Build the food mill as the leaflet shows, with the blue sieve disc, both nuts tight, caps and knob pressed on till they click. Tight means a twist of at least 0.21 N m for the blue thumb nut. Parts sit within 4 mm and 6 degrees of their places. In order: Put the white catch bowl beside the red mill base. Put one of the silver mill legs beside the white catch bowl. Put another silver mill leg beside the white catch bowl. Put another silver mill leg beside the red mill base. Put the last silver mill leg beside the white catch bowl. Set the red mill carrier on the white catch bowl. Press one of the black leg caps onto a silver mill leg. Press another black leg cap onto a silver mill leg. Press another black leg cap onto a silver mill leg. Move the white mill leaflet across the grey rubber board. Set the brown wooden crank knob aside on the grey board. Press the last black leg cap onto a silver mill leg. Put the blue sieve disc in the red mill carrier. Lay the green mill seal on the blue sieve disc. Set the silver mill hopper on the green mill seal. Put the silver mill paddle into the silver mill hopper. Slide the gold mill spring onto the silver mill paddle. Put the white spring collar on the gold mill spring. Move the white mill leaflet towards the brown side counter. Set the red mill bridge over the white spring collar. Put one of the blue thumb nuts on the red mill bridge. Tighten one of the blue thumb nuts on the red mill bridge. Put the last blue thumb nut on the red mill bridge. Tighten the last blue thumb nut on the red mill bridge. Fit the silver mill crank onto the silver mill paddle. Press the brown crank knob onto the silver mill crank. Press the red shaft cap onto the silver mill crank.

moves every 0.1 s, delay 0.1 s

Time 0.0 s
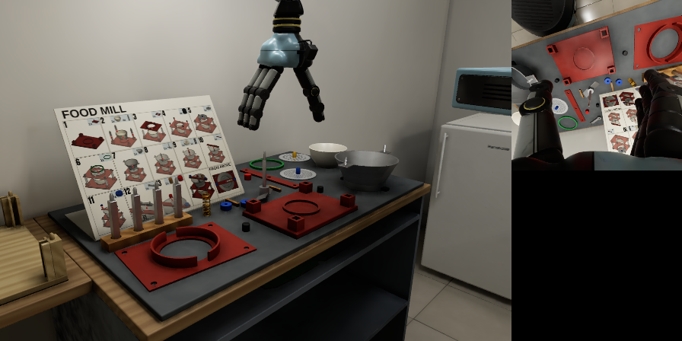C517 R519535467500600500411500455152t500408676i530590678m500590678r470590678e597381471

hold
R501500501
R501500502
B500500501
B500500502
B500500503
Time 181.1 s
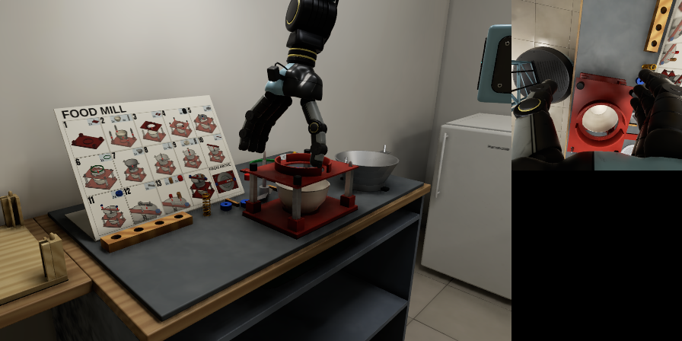C517 R515549448481596479422498562136t500418676i530579678m500578679r470579679e567373459

R458480523502501495500t500506500i500489500m500489500r500490500e478497474
R457479523502501495500t500506500i500489500m500489500r500489500e477499475
R457479523502501496500t500507499i500489500m500489500r500489500e477502478
R458480523501501496500t500508499i500489500m500489500r500489500
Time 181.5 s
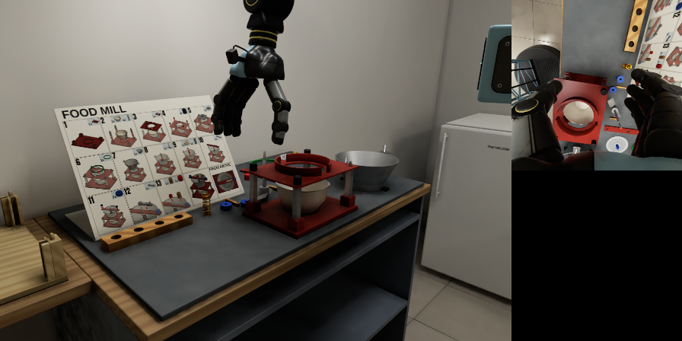C517 R498540458488598481423502563115t500426677i530566678m500565678r470567679e558372449

R458480523501501495500t500509499i500489500m500489500r500490500
R457480523502501495500t500509500i500489500m500489500r500489500
R457479523502501496500t500510500i500488500m500489500r500489500
R458480523502501496500t500510500i500488500m500488500r500489500
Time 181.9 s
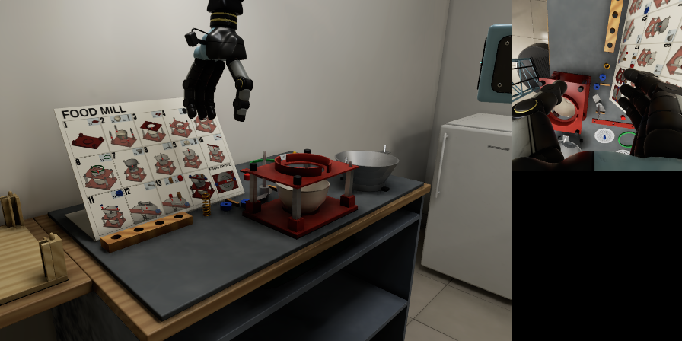C517 R477530469495599483424507565091t500436676i530551678m500550678r470552679e546376442

R458480524502502496500t500511500i500488500m500488500r500489500
R458480523501502495500t500510500i500495500m500495500r500488500
R457480523501501495500t500510500i500495500m500495500r500495500
R457480523502501496500t500511500i500496500m500496500r500495500
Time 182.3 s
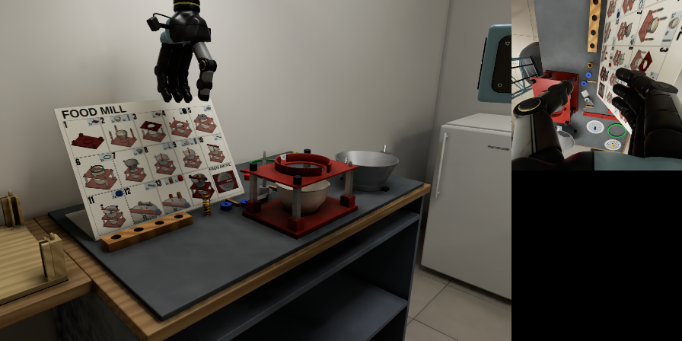C517 R461522477501599485426511567069t500446676i530540678m500539678r470540679e538383442

R458482523502502496500t500511500
R460484522501502496500t500501500i500498500m500498500
R462490521501501496500t500504499i500496499m500497499r500496499
R466499519501501497500t500503500i500499500m500500499r500499500
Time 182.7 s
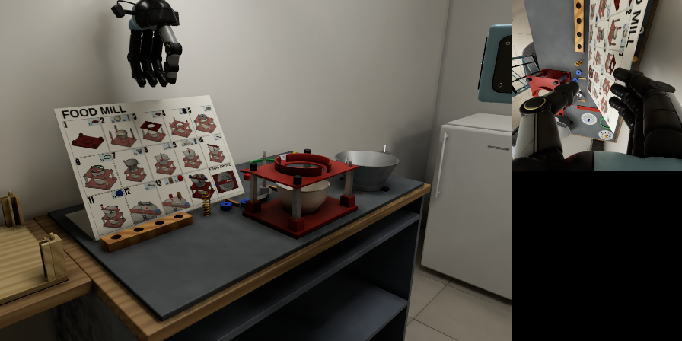C517 R440513488509599487429516569056t500456676i530536678m500536678r470536679e524400445

R472507515501501498500t500505500
R482513510500501499500t500505500i500501500m500501500r500501500
R491516505i500498499m500498500r500499499
R497516502500500500500t500507499i500496499m500496500r500496499
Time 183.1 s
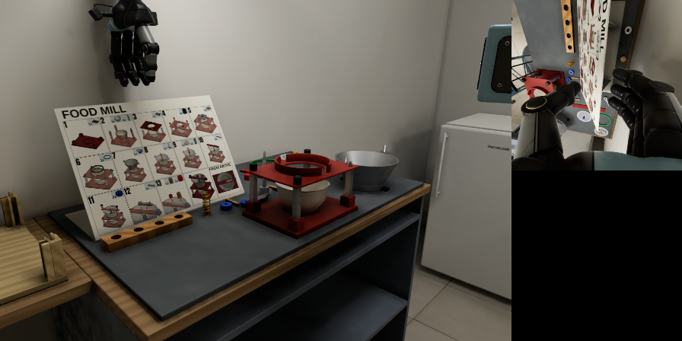C517 R430515493512598487431518570052t500460676i530535678m500535678r470535678e518413447

R499513501t500501500i500501500m500500501r500501500
R500508500
R500503500
hold
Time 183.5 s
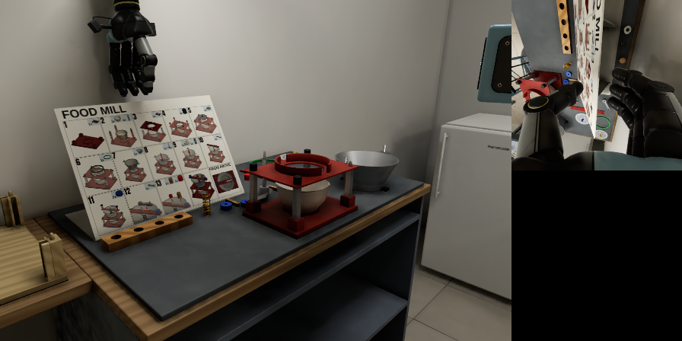C517 R429521494513598487431518570048t500463676i530535678m500534678r470535678e516417448

hold
hold
hold
R501507499
R502514498
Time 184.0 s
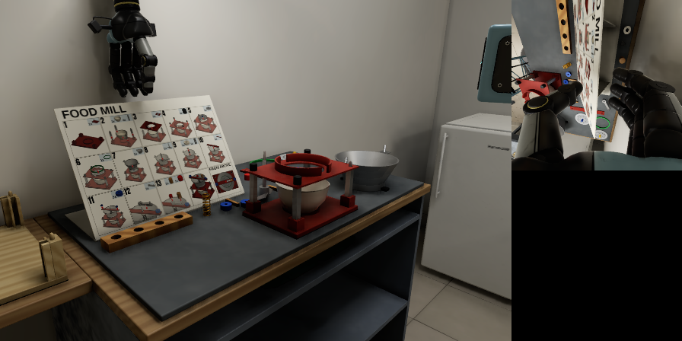C517 R429521494512598487431518570049t500463676i530535678m500535679r470535678e516417448

R503518497
R503517498
R503517497
R503518497
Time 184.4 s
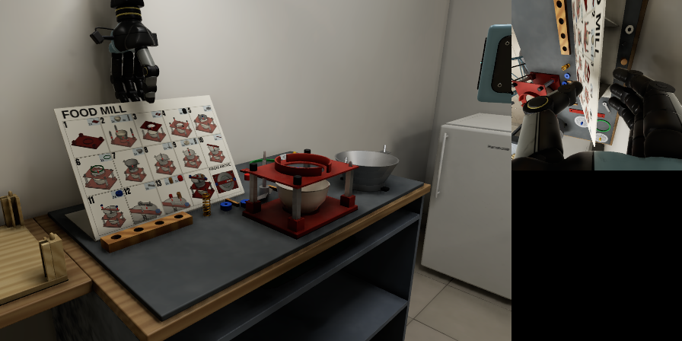C517 R430529493512598487431518570049t500463676i530536678m500535679r470535678e515419448

R503517496
R504515496
R503509498
hold
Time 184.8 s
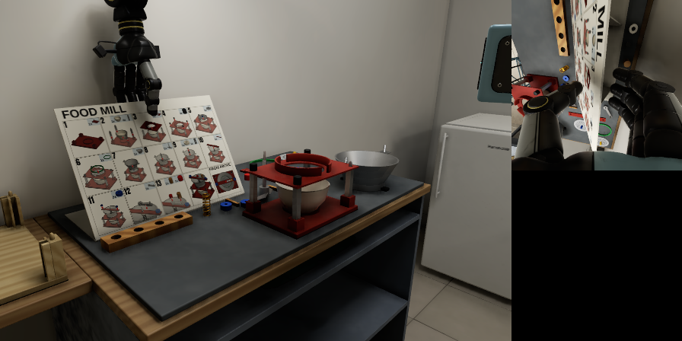C517 R432535491512598487431518570049t500463676i530536678m500535679r470535678e515420448

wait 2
Rt500502500i500499500m500497499r500498500
Rt500505500i500495500m500494499r500495500
Rm500494500
Rt500505500i500495500m500495500r500495500
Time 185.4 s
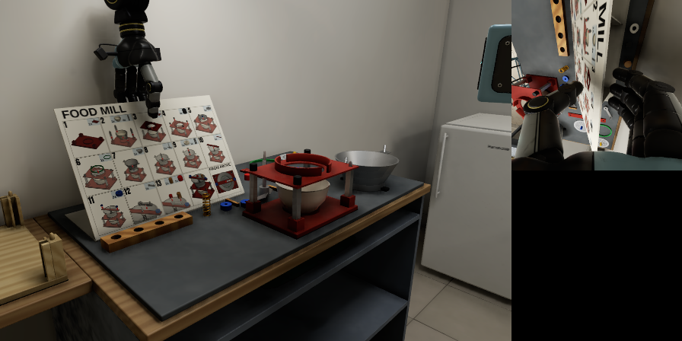C517 R432536491512598487431518570043t500465676i530533678m500531678r470533678e515420448

Rt500505500i500495500m500495500r500495500
Rt500505500i500496500m500495500r500495500
Rt500505500i500496500m500495500r500495500
Rt500505500i500496500m500495500r500495500
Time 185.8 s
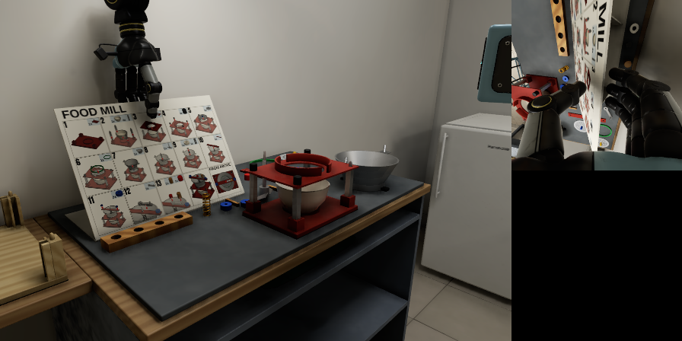C517 R432536491512598487431518570032t500470676i530528678m500525678r470527678e515420448

Rt500505500i500496500m500495500r500495500
Rt500505500i500496500m500495500r500495500
Rt500505500i500496500m500495500r500495500
Rt500505500i500496500m500495500r500495500
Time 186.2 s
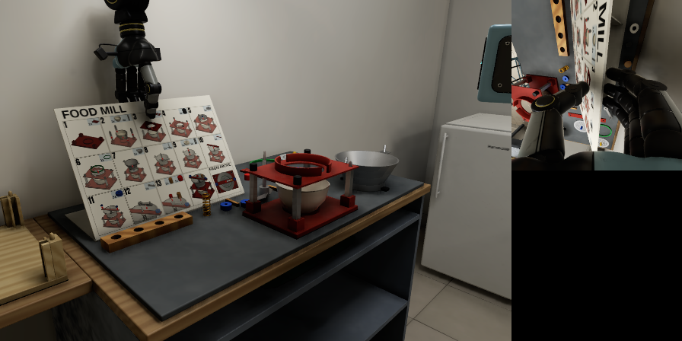C517 R432536491512598487431518570020t500476676i530523678m500520678r470521678e515420448

Rt500505500i500496500m500495500r500495500
Rt500505500i500496500m500495500r500495500
Rt500505500i500496500m500495500r500495500
Rt500505500i500496500m500495500r500495500
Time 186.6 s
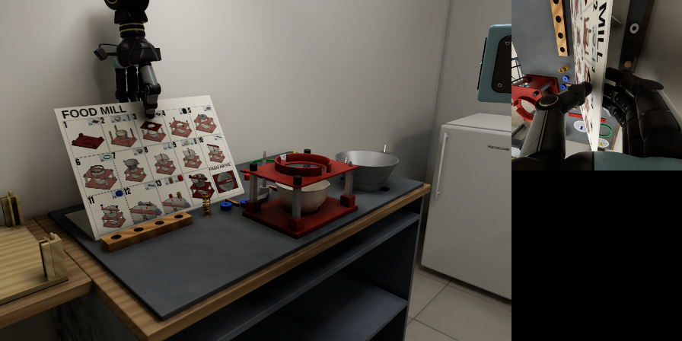C517 R432536491512598487431518570011t500481676i530519678m500515678r470516678e515420448

Rt500499500i500496500m500495500r500495500
Rt500499500i500496500m500495500r500495500
Ri500496500r500495500
Ri500496500r500496500
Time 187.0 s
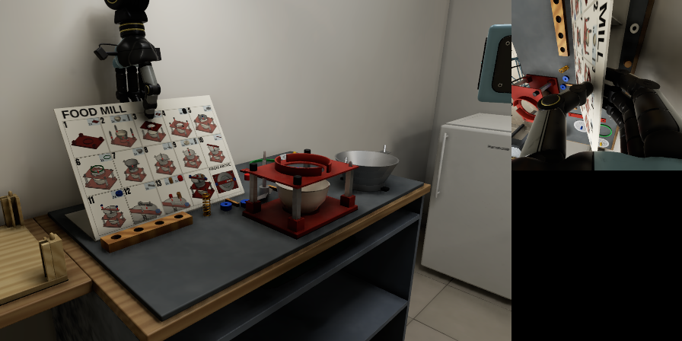C517 R432536491512598487431518570004t500482676i530515678m500509678r470510678e515419448

Ri500496500
Ri500495500
Ri500495500
Rt500504498i500500499m500498499r500498499
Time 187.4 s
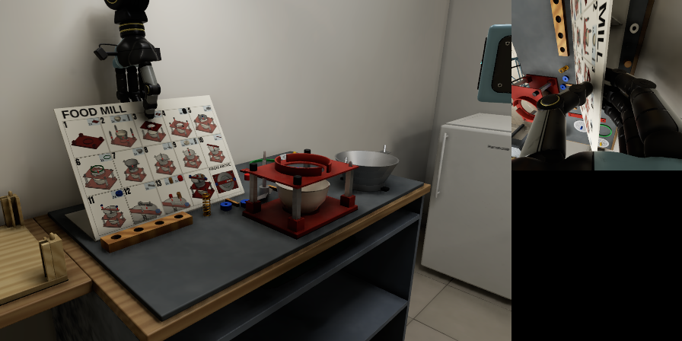C517 R432536491512598487431518570003t500481676i530509678m500507678r470507678e515420448

Rt500509497i500499499m500495498r500495498
Rt500512495i500498498m500493497r500493497
Rt500511496
hold
R501498498
R503497497
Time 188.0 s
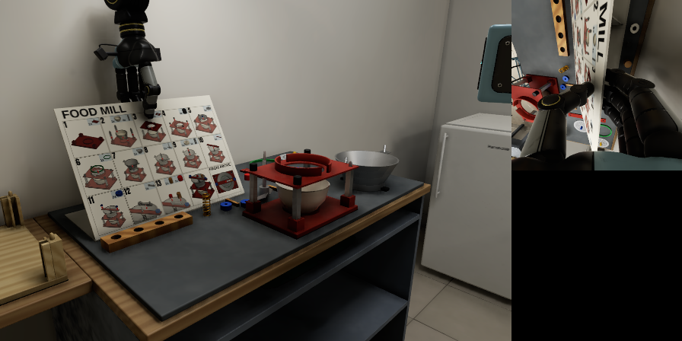C517 R432536491512598487431518570000t500484675i530508677m500506678r470506678e515419448

R503497496i500497499
R503497497
R503497497
R504496496
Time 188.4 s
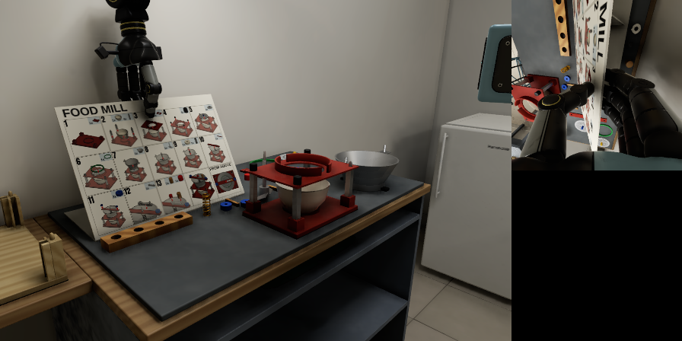C517 R433535490512598487431518570000t500484675i530507677m500506678r470506678e516417448

R504496496
R503497497
R502498498
hold
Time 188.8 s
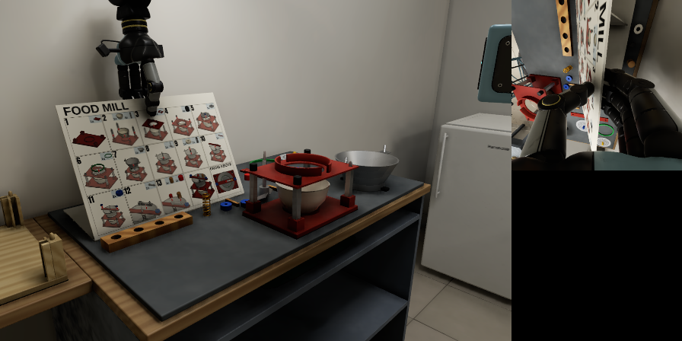C517 R435534488512598487431518570000t500484675i530507677m500506678r470506678e517414446

hold
hold
R508495493t500515494i500494498m500490496r500490496
R515491485t500521490i500491496m500487494r500487494
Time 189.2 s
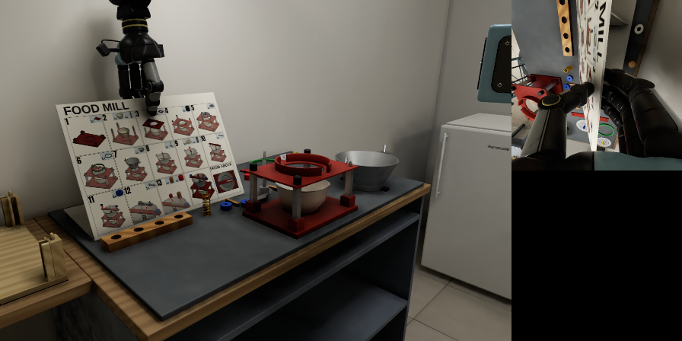C517 R436533487512598487431518570000t500485675i530507677m500506678r470506678e518412446

R519489480t500521490
R519489480t500522489i500491496m500487494r500487494
R518488481
R516484483
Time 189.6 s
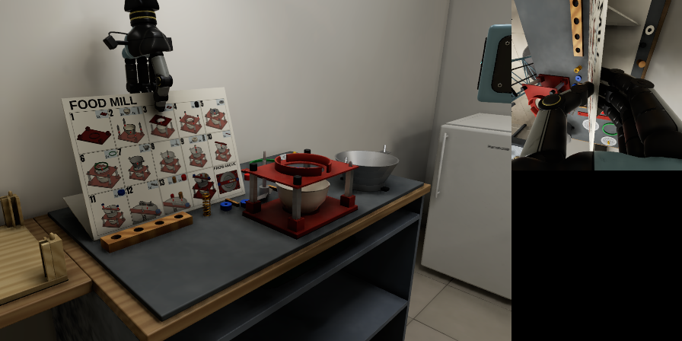C517 R443529480512599488431517570000t500485675i530506676m500505677r470505677e521403442

R510477490
R503472497
R500469500
R500469500
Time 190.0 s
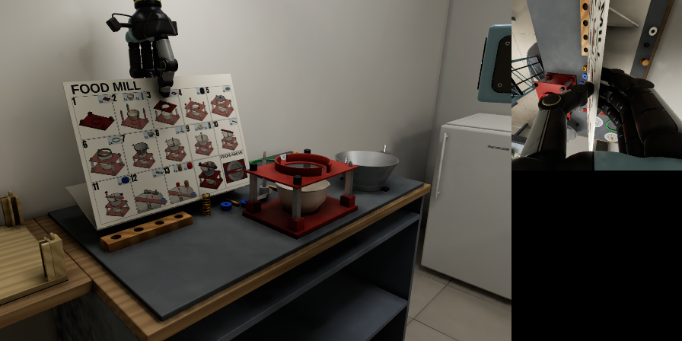C517 R447518476512599488431517570000t500485675i530506676m500505677r470504677e527392438

R500469500
R500470500
R500470501
R501470500
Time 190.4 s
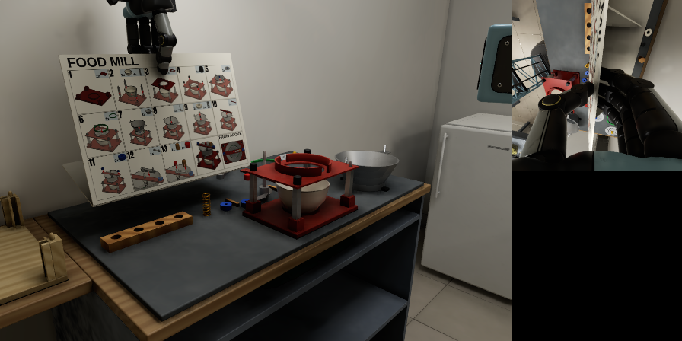C517 R446505476512599488431517570000t500485675i530506676m500505677r470504677e531387436

R501469500
R500470500
R500473500
R500478500
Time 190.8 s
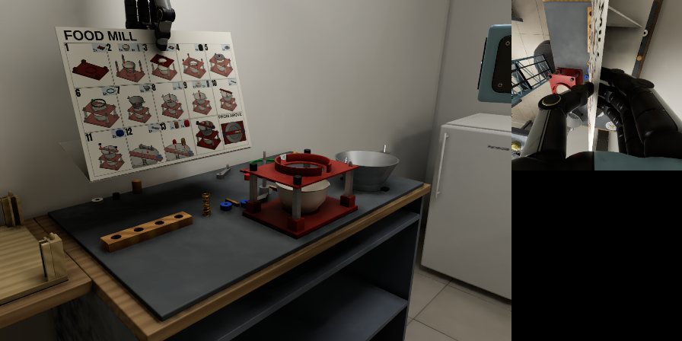C517 R447494476512599488431517570000t500485675i530506676m500505677r470504677e533384435

R500486500
hold
hold
R500499500
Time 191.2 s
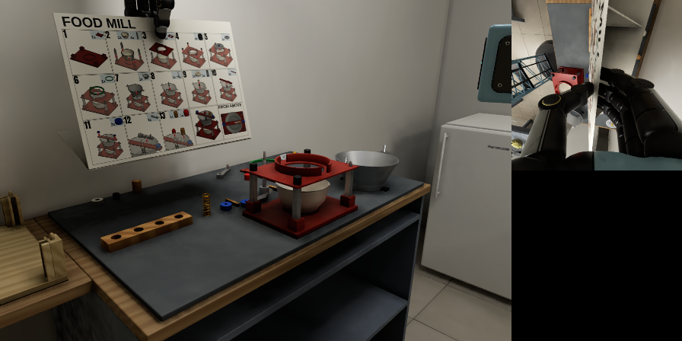C517 R447489476512598487431518570000t500485675i530506676m500505677r470504677e535383434

hold
hold
hold
R500499487
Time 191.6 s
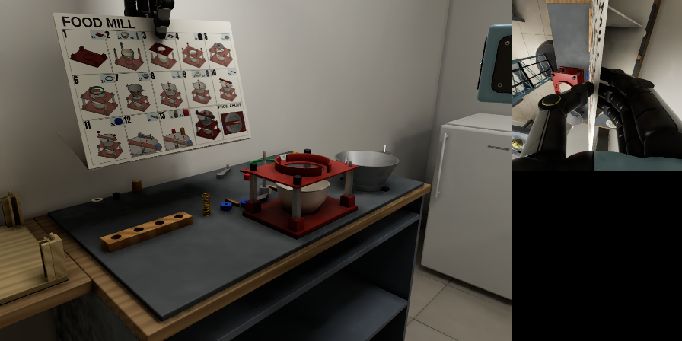C517 R447489476512598487431518570000t500485675i530506676m500505677r470504677e535382434

R500499473500499500500
R499498462500498500500i500490495r500489495
R499498457500497500500
R500499457
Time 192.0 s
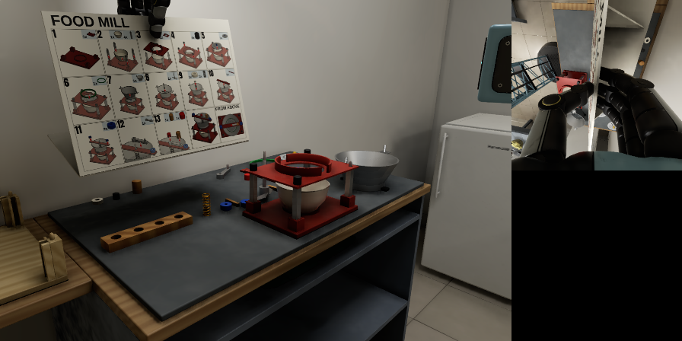C517 R447489464512598488429517569000t500485675i530507677m500505677r470504677e536379430

R501499456500498500500
R504499456500498500500
R507499457500498500500
R512499458499498499500
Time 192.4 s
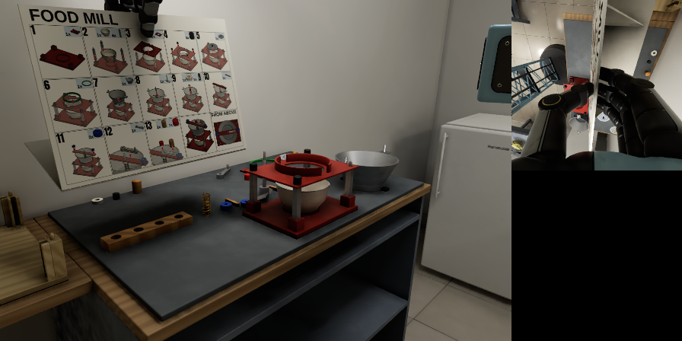C517 R449489443513599489427517566000t500485675i530506676m500505677r470504677e540373419

R515499459499497499500
R517500460500497500500
R518500460500498500500
R519500460499498500500
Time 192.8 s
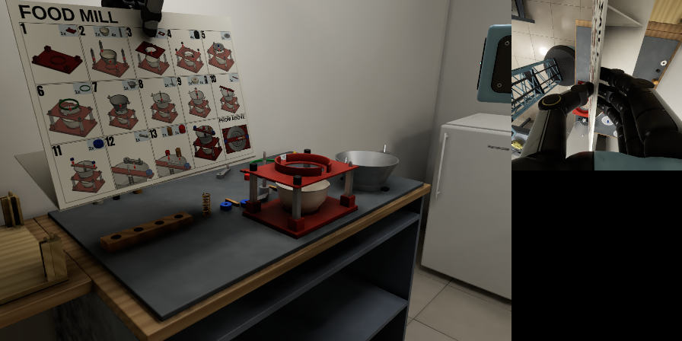C517 R456490425513599489425517563000t500485675i530506676m500505677r470504677e546366411

R519501461499498500500
R518505463
R517512464
R512524473
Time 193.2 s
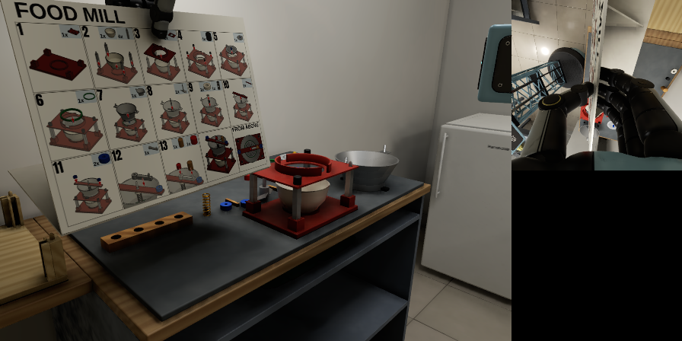C517 R464493409513599489423517562000t500485675i530506676m500505677r470504677e552362405

R508535483
R504541493
R501542498
R500541500500500500500
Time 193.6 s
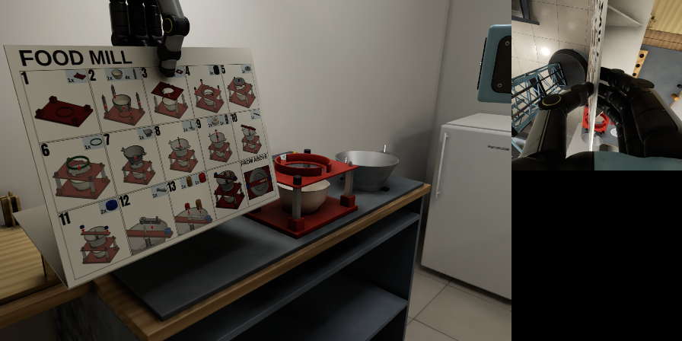C517 R466510404514598489423518562000t500485675i530506676m500505677r470504677e545367405

R500539501
R500531501
R501522500
R501511500
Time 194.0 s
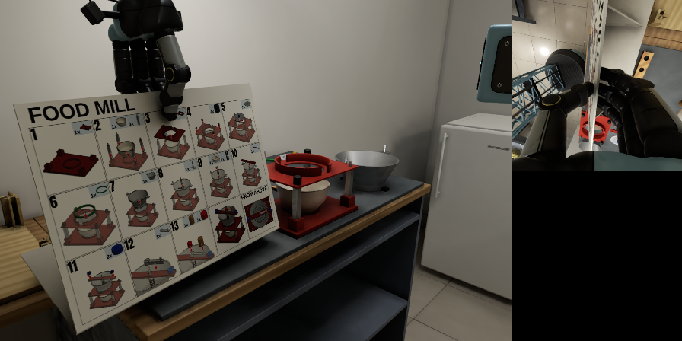C517 R466523404514598489424518562000t500485675i530506676m500505677r470504677e538372406

R500503500
R500499501
hold
hold
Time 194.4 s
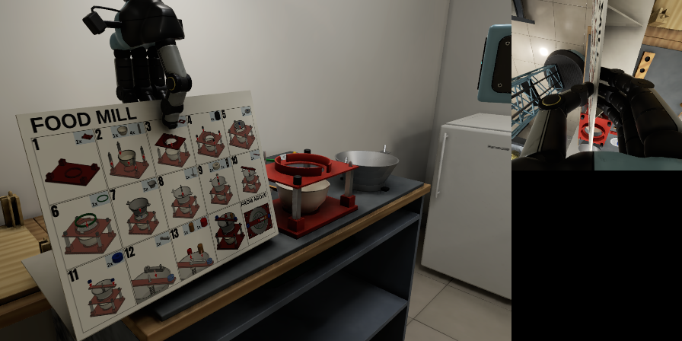C517 R467526404514598489423518562000t500485675i530506676m500505677r470504677e536373406

hold
hold
R500500500
R500502500
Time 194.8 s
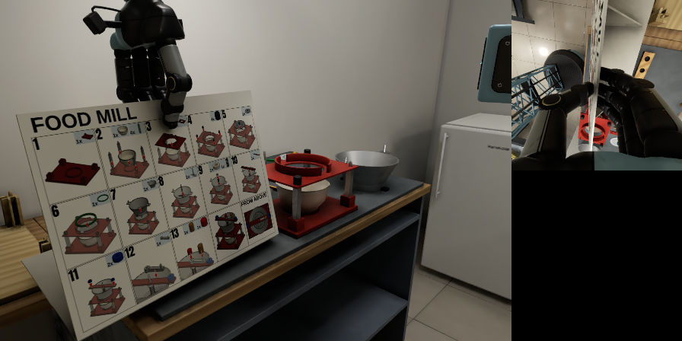C517 R467526404514598489423518562000t500485675i530506676m500505677r470504677e536373406

R500503500
R501504500
R501504500
R500504500
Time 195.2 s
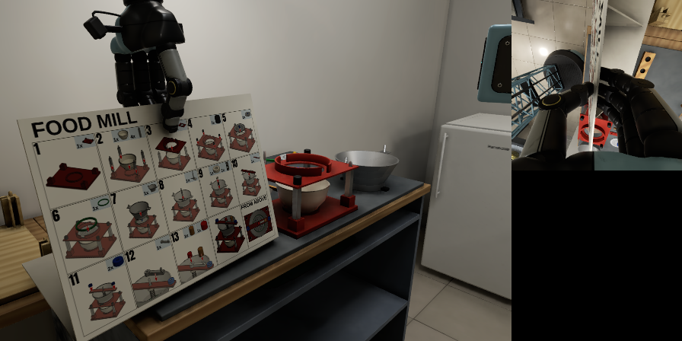C517 R467528404514598489423518562000t500485675i530506676m500505677r470504677e535374406

R500503500
R500503500
R500504500
R500504500
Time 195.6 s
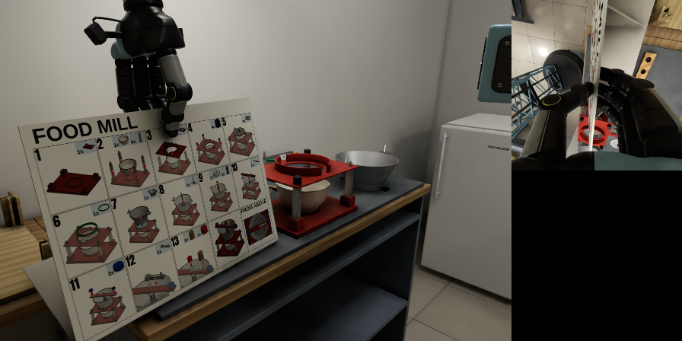C517 R466529404514598489423518562000t500485675i530506676m500505677r470504677e534375406

R500499500
hold
hold
R501499500
hold
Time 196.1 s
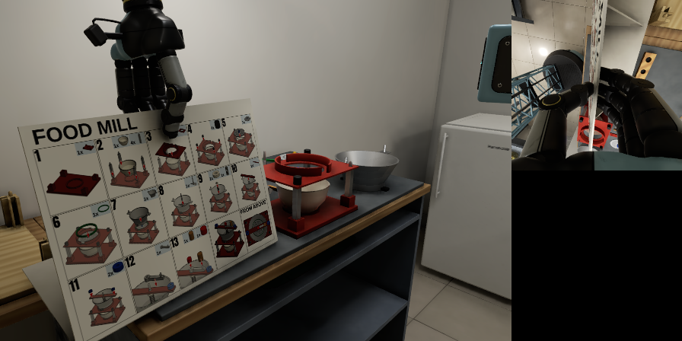C517 R467529404514598489423518562000t500485675i530506676m500505677r470504677e534375406

hold
R497501503
R493502507t500517492i500492497m500490496r500492497
R491503508t500514494i500494498m500491497r500494498
R491504508t500512495i500495498m500493497
